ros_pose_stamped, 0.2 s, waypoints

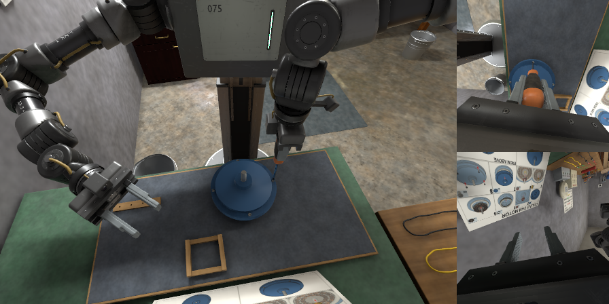R 602 -166 274, 47 88 -6, -88 47 0, 46. L 402 105 217, -1 0 -100, 100 3 -1, 29. Base. Camera 736 9 672, -58 -6 -81, -5 100 -4
right_pose: {position: {x: 0.6017, y: -0.1665, z: 0.2742}, orientation: {x: -0.374, y: 0.626, z: 0.353, w: 0.586}}
right_gripper: {position: 0.0465}
left_pose: {position: {x: 0.4016, y: 0.1048, z: 0.2172}, orientation: {x: -0.695, y: -0.719, z: 0.003, w: 0.002}}
left_gripper: {position: 0.0288}
base: {forward: 0.0000, left: 0.0000, turn_left: 0.000}

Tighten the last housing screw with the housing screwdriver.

right_pose: {position: {x: 0.6017, y: -0.1666, z: 0.2744}, orientation: {x: -0.374, y: 0.626, z: 0.353, w: 0.587}}
left_pose: {position: {x: 0.4018, y: 0.1046, z: 0.2151}, orientation: {x: -0.696, y: -0.718, z: 0.003, w: 0.002}}
left_gripper: {position: 0.0000}
